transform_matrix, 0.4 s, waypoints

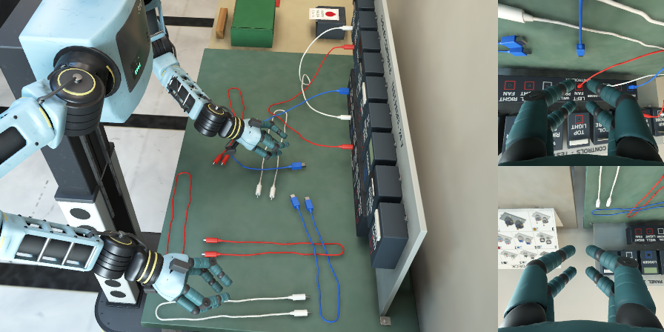R 331 -420 227, 85 0 -53, 0 100 1, 14, tips 19 -15 131, 19 15 131, -19 15 131, -19 -15 131. L 429 89 111, 83 18 -53, -21 98 1, 15, tips 18 16 131, 19 -16 131, -19 -15 131, -19 15 131. Base. Camera 429 -842 1112, -6 64 -76, 100 9 0
right matrix: -0.529 0.000 0.849 0.331 0.004 1.000 0.003 -0.420 -0.849 0.005 -0.529 0.227; gripper: 0.014; thumb: 0.019 -0.015 0.131; index: 0.019 0.015 0.131; middle: -0.019 0.015 0.131; ring: -0.019 -0.015 0.131
left matrix: -0.523 -0.211 0.826 0.429 -0.104 0.977 0.184 0.089 -0.846 0.010 -0.533 0.111; gripper: 0.015; thumb: 0.018 0.016 0.131; index: 0.019 -0.016 0.131; middle: -0.019 -0.015 0.131; ring: -0.019 0.015 0.131
base: 0.000 0.000 0.000

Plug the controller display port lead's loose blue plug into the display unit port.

right matrix: -0.528 -0.001 0.849 0.331 0.004 1.000 0.003 -0.420 -0.849 0.006 -0.528 0.227; thumb: 0.019 -0.016 0.131
left matrix: -0.516 -0.211 0.830 0.454 -0.110 0.977 0.180 0.096 -0.850 0.001 -0.527 0.090; thumb: 0.018 0.015 0.131; ring: -0.019 0.014 0.131
